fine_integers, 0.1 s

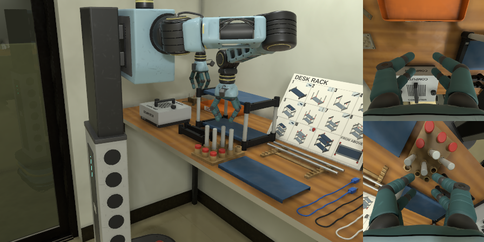R 327 -103 923, 0 0 -100, -73 68 0, 31, tips 19 -24 131, 19 24 131, -19 24 131, -19 -24 131. L 460 359 937, 0 0 -100, 17 -99 0, 33, tips 19 25 131, 19 -25 131, -19 -25 131, -19 25 131. Base. Camera -323 -1117 1297, 40 86 -31, 91 -42 1
32744,-10280,92289,-12512,28786,-8,3142,1859,-2386,13080,1857,2376,13118,-1857,2424,13096,-1857,-2383,13105,46016,35895,93697,31251,2698,18,3343,1858,2488,13118,1857,-2474,13108,-1857,-2493,13073,-1857,2515,13109,0,0,0

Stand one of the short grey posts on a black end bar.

32749,-10094,90562,-12511,28783,-1,1309,1859,-1781,12980,1857,1364,12868,-1857,1459,12846,-1857,-1418,12854,46015,35901,93697,31249,2700,18,3348,1858,2494,13114,1857,-2484,13102,-1857,-2502,13067,-1857,2573,13088,-8,-23,3
